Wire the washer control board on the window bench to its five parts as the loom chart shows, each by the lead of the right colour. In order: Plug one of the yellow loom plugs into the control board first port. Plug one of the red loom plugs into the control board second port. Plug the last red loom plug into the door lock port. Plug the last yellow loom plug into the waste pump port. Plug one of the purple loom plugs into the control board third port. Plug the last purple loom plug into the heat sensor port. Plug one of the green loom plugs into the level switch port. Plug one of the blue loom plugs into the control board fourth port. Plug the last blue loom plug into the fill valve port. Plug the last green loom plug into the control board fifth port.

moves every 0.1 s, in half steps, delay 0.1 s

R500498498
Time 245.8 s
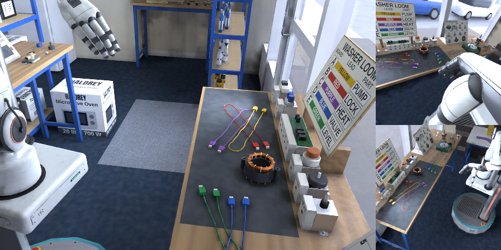C532 R426585529532592524559500420136t521485675i530648677m506649678r482650673l460647646e377525435

Ri499500500m500498500
Ri497500500m500473498r500485502l500497502
R501500496i494500500m501437479r501441491l502469509
Ri493500499m502423446r502417458l509424494
Rm503446440r503431425l510415454
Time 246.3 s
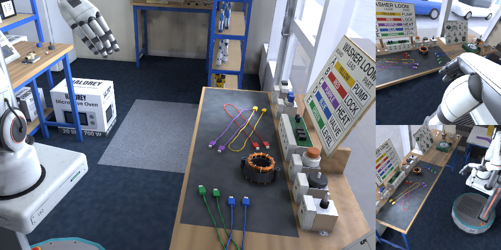C532 R426585529532592524559500420118t521484675i525648677m506599665r483606670l462625654e377525435

Rm502478458r502470435l506447436
Rm501496484l501486452
Rm500499491r501500492l500500482
Rm500500493r501500498l501500496
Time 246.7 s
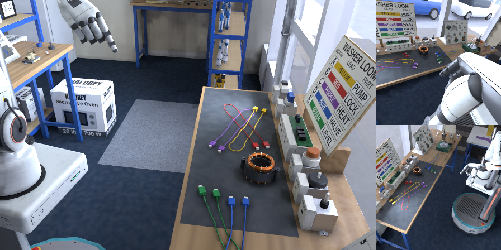C532 R426585529532592524559500419097t521484675i522643678m509562611r485557596l469554591e377525435

Rm500500495l501500497 B502503501
Rr500500499l501500497 B506510504
B512519507
Rl501501498 B518528510
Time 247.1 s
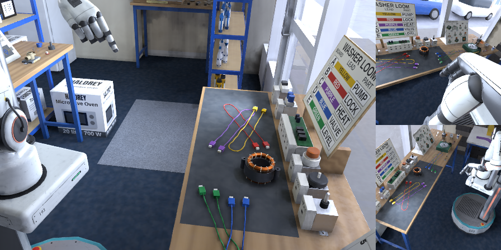C532 R428585532532592524560500420097t521484675i522643678m509562605r486557594l470554587e380525438

B523537514
Rl500501499 B527544516
Rl500501499 B530549518
B532553520
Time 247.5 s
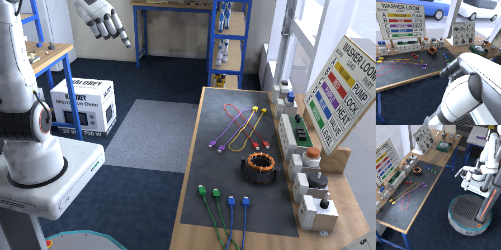C532 R439585548531592526563500423097t521484675i522643678m509562605r486557594l470555585e396525453

B534556521
B534556521
B534556521
B532553520
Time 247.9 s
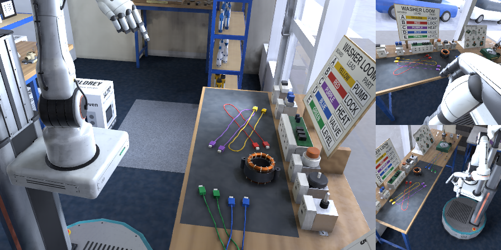C532 R452585572529592527568500427097t521484675i522643678m509562605r486557594l470556585e415525474

B529548518
B525540515
B521534513
B516525509
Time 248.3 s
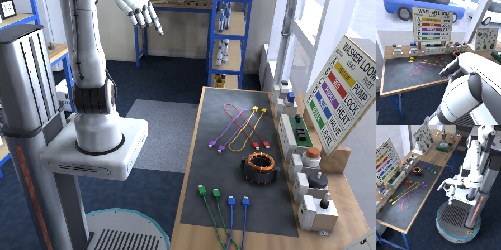C532 R462585591528592529572500430097t521484675i522643678m509562605r486557594l470556585e429525491

B510516506
B504506503
hold
hold
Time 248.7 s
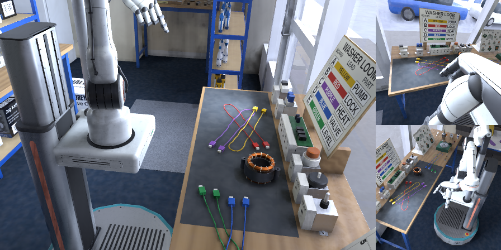C532 R464585597527592529573500432097t521484675i522643678m509562605r486557594l470556585e432525495

hold
hold
R502494498
R500480496e500482500
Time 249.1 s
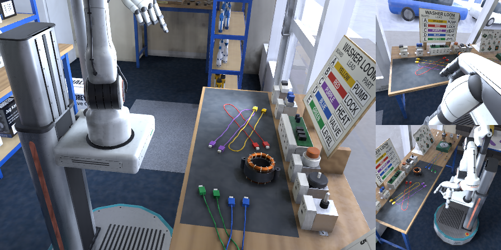C532 R464585597527592529573500432097t521484675i522643678m509562605r486557594l470556585e432525495

R500464496e500464500
R500454498e500456502
R502450498e500458502
R502456496e500460502
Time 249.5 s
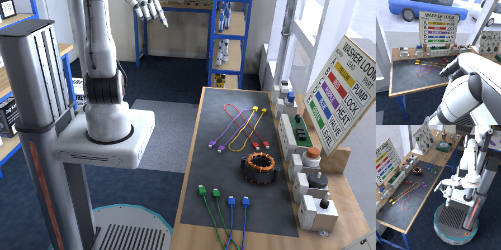C532 R464577597527592529573500432097t521484675i522643678m509562605r486557594l470556585e432516495

R500468496e500460502
hold
hold
R502500498
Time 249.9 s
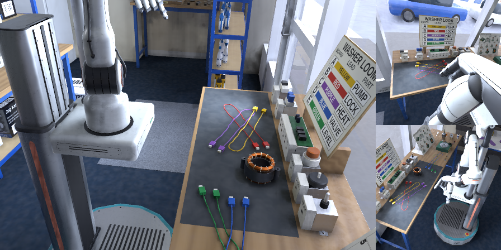C532 R464572597527592529573500432097t521484675i522643678m509562605r486557594l470556585e432511495

hold
hold
R518496503498494498500t500503501i500499500
R535496510496488496500t500508501i500493500
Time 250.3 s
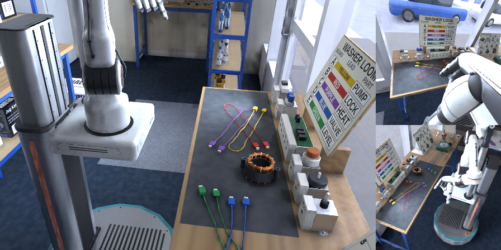C532 R464572597527592529573500432097t521484675i522643678m509562605r486557594l470556585e432511495

R551496517496482494500t500511501i500491499
R561496521494478494500t500512500i500492499
R573496526492474492500t500512500i500492499
R582498531491470487500t500513500i500488500
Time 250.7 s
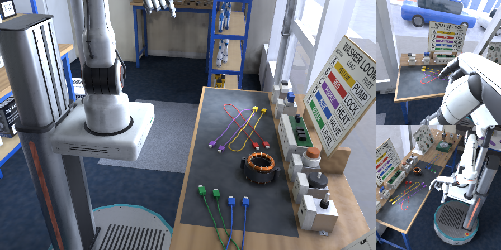C532 R476571602527592529582494443077t522498676i522632678m509562605r486557594l470556585e433511495

R584498533491468485500t500513500i500487500
R582498533491468485500t500512500i500487500
R580498531491468485500t500511500i500487500
R578500530491468485500t500510500i500488500
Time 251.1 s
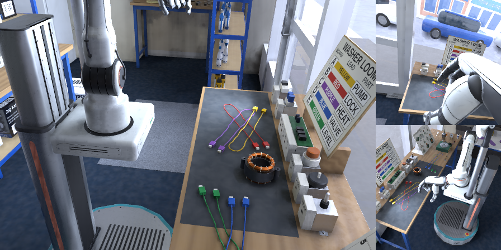C532 R494571610528592527592482466053t522514677i522615678m509562605r486557594l470556585e435511496

R577500528491468485500t500510500i500488500
R573502528491468485500t500510500i500496500
R571504526491468485500t499510500i499496500
R569508526491468485500t499500500i500497500
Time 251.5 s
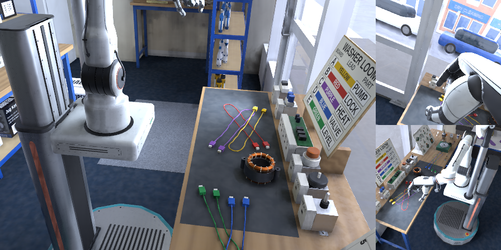C532 R513572617530592525595470494033t521528677i522604678m509562605r486557594l470556585e437512498

R567508524491468483500t501507499i501487498m500500497r500501497l500500498
R565508522491468483500t501503500i500498500m500500501r499500500l501500500
R561510519491470485500t501508499i500495499m501500500r500500499l500500499
R559512519491470485500t501516497i501488497m500500497r500500497l500501497
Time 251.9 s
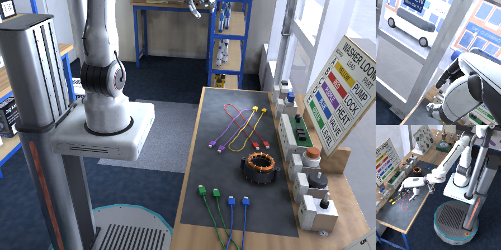C532 R526574622533591524591462517025t522533676i522597677m509561604r486557593l470556584e440512500

R559514517491468485500t499500500i499500500m500500501r500500501l500500501
R557516515491468483500t499495501i499507501
R555518513491468483500i498510502l500500502
R551518511491468485500l501500500
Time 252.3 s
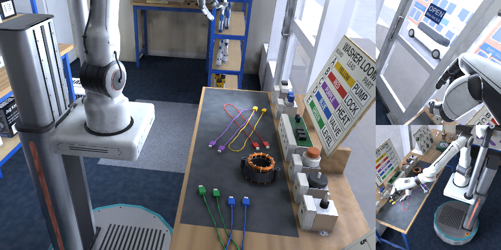C532 R538578626537590524580456541023t521535676i522598677m509561605r486557594l470556585e444513503

R550520507491470485500
R550522505493470486500
R548524503491468485500
R546524499491468485500
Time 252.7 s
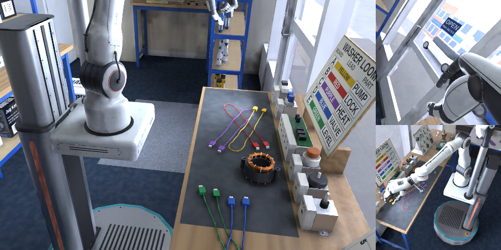C532 R550583629540588525563454562026t521533676i521599678m509562606r486557594l470556584e450515506

R544526496493468484500
R542526494493468484500
R541528490491468485500
R541526486491468485500
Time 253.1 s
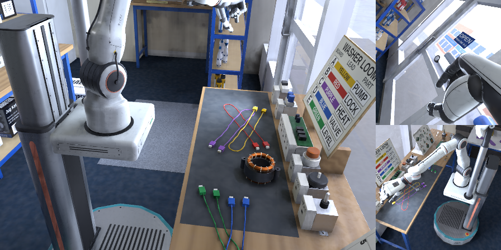C532 R559590628544585528541453579026t521533676i521599678m509562606r486557594l470556584e457517509

R537532482491468485500
R535534478493468486500
R533536476493468486500
R532538472493470486500
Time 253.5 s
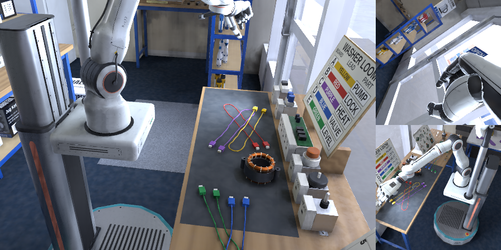C532 R568598625546583533515457589026t521533676i521599678m509562606r486557594l470556584e465520510

R528542468493470486500
R526544465495468486500
R526544461495468484500
R524546457493470486500
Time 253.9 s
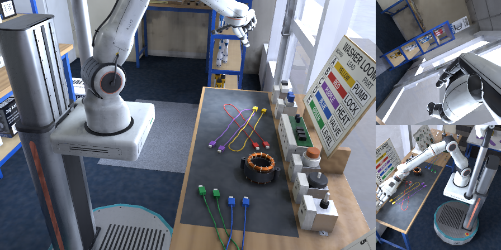C532 R574607619547579539488461591026t521533676i521599678m509562606r486557594l470556584e475525510

R521548453493468486500
R519550451495468486500
R517552445495468484500
R515554443495468484500
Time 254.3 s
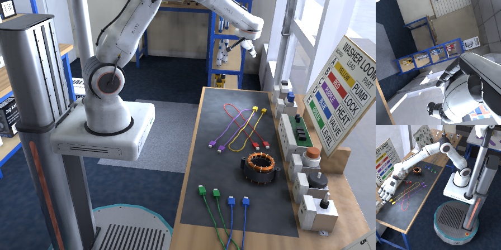C532 R579617609546575547462469587026t521533676i521600678m509562606r486557594l470556584e484531509

R513554441495468486500
R511556439495468486500
R510558432497468484500
R506558430497468486500
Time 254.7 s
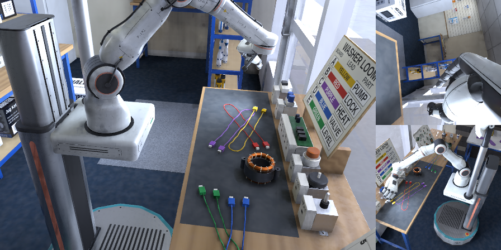C532 R582629597543571556439478576026t521533676i521599678m509562606r486557594l470556584e494538505

R504558426497468486500
R502560426499468486500
R498560426499470486500
R496556430499472486500
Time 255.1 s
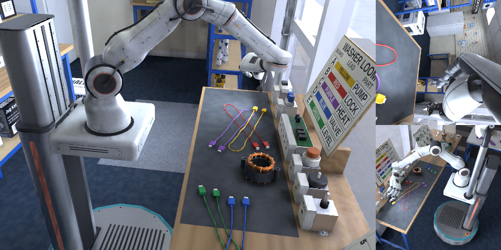C532 R582644579536566566418488556026t521533676i521599678m509562606r486557594l470556584e503547501

R495546440499476490500
R495540448498480492500
R496530460500484494500
R496520472500488496500
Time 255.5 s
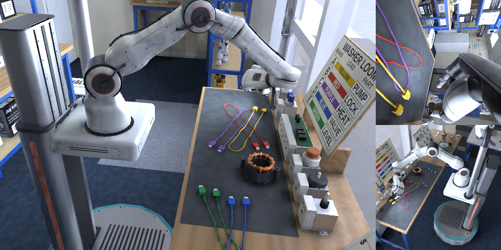C532 R581652569530563571410493543026t521533676i521599678m509562606r486557594l470556584e509553497

R497510484
hold
R496498498498500500500
hold
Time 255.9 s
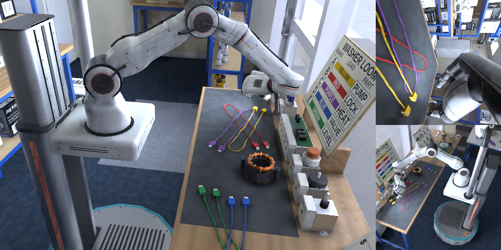C532 R581654566528563573409494540026t521533676i521599678m509562606r486557594l470556584e510555496

R498500500
R496512498500502500500
R494526496500504500500
R490542491
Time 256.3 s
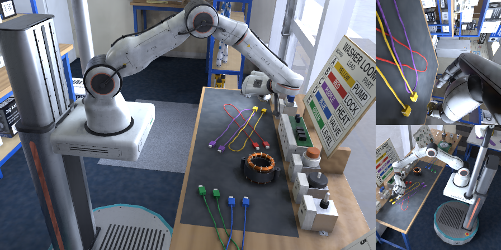C532 R581657566528563572409495541026t521533676i521599678m509562606r486557594l470556584e510555496

R489550489500504498500
R492534492
hold
hold
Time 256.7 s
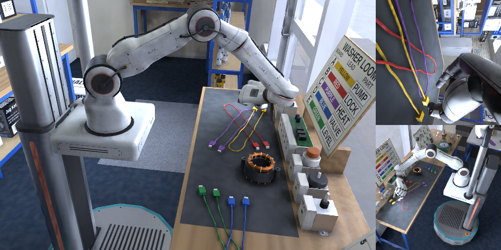C532 R579665565530563572410495543026t521533676i521599678m509562606r486557594l470556584e511558496

hold
hold
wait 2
R496494498
hold
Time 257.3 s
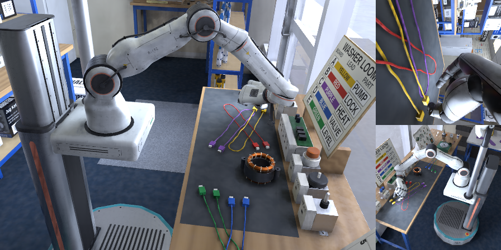C532 R579665565530563571410495543026t521533676i521599678m509562606r486557594l470556584e511557496

hold
hold
R498500500t500502500i500498500
R498502502t501505500i501496500m500500499r500500499
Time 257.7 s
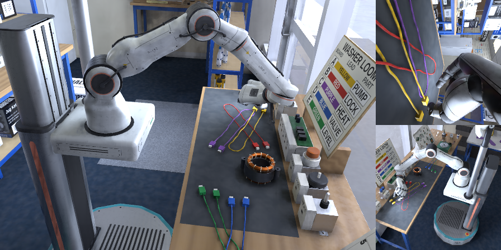C532 R579665565530563571410495543026t521533676i521599678m509562606r486557594l470556584e511557496

R498506504t500502500i500499500m500501500r501500500
R500506506t500505499i500495499m500500499r500500499
R500506506t500499500i499500500m500500501r500500501
R500506504r499500500
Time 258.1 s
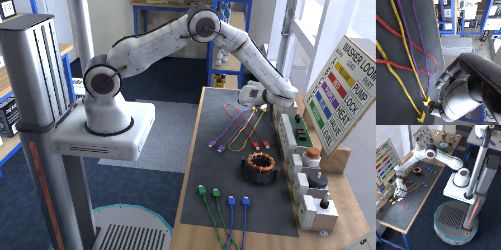C532 R579666566530563571410495543019t522538676i522596677m509561605r486557594l470556584e512559497

R498508504
R500506506
R500506506500502502500
R500506504
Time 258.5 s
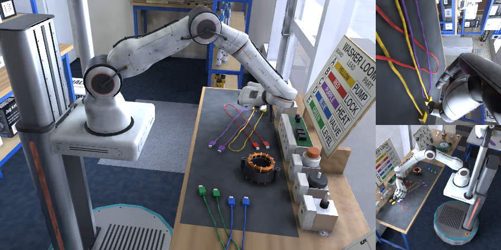C532 R580669568530564571410494543022t521536676i521597678m509561606r486557594l470556584e512560497

R500506504
R500506506
R500508506
R498508504
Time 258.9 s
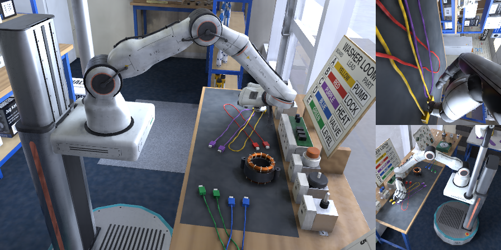C532 R580670569530564571410494543022t521536676i521597678m509561606r486557594l470556584e513562498

R498508502
R500504504
R502500506
R504498508
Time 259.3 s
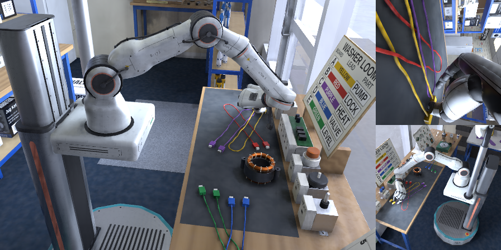C532 R581672571530564571410494543022t521536676i521597678m509561606r486557594l470556584e514563499

R504498508
R504500508
R502500508
R502500508
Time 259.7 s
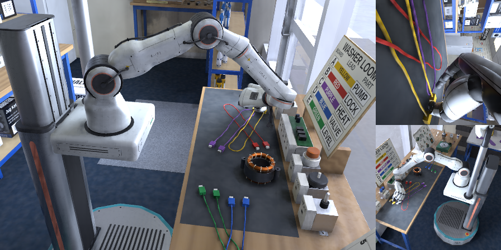C532 R582672573530564571410494543022t521536676i521597678m509561606r486557594l470556584e514565500

hold
R498498498t501499501
hold
hold
